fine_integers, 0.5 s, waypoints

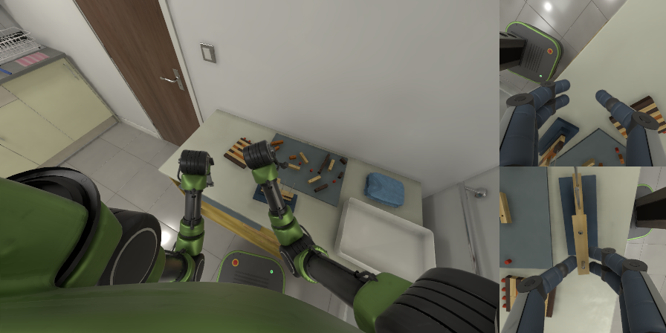R 461 18 178, -4 -12 -99, -99 13 3, 11, tips 0 -14 145, 12 14 147, -12 14 147. L 414 268 156, 0 0 -100, 92 39 0, 35, tips 0 27 146, 12 -25 147, -12 -26 147. Base. Camera 101 16 801, 53 11 -84, 21 -98 0
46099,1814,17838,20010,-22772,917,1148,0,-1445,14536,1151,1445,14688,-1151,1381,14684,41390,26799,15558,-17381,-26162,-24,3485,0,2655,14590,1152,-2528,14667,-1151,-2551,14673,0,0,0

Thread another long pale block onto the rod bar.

46109,1977,12163,18264,-20889,3716,0,0,-1027,14418,1152,997,14528,-1152,876,14480,41394,26840,15544,-17381,-26160,-21,3539,0,2726,14585,1152,-2502,14657,-1151,-2562,14667,-9,4,-5
